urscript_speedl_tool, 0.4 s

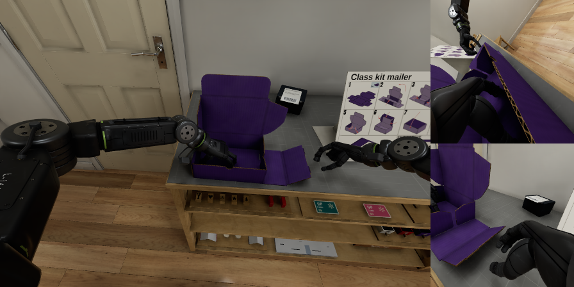R 339 475 371, -53 85 -6, -19 -5 98, 24, tips 12 21 105, 20 58 105, 5 58 105, -8 34 56, -18 33 50. L 13 518 404, 4 98 19, -100 3 8, 81, tips 13 11 101, 20 -86 105, 5 -89 105, -9 -34 55, -18 -32 50. Base. Head 6 46. Camera 531, 0 72 69, 100 0 0

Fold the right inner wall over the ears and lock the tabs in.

speedl(in_tool([0.046, 0.028, 0.106, -0.01, 0.00, -0.05]), a=5) # right
rq_move(178) # right
set_thumb([0.000, 0.000, 0.000]) # right
set_index([0.000, 0.000, 0.000]) # right
set_middle([0.000, 0.000, 0.000]) # right
set_ring([0.000, 0.000, 0.000]) # right
set_little([0.000, 0.000, 0.000]) # right
speedl(in_tool([0.000, 0.000, 0.000, 0.00, 0.00, 0.00]), a=5) # left
rq_move(29) # left
set_thumb([0.000, -0.002, 0.003]) # left
set_index([0.000, 0.000, 0.000]) # left
set_middle([0.000, 0.000, 0.000]) # left
set_ring([0.000, 0.000, 0.000]) # left
set_little([0.000, 0.000, 0.000]) # left
set_base([0.000, 0.000, 0.000])
set_head([0.00, 0.00])
